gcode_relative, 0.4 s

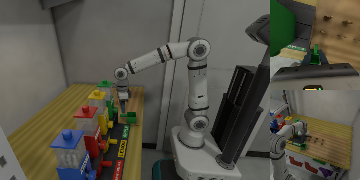R 489 11 97, -1 0 -100, 30 -95 -1, 28. Base. Camera 376 688 549, 6 -90 -43, -100 -8 2

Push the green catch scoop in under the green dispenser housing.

G91 G1 X3.9 Y-1.4 Z-23.8 A0.0 B0.0 C-0.5 S28.3
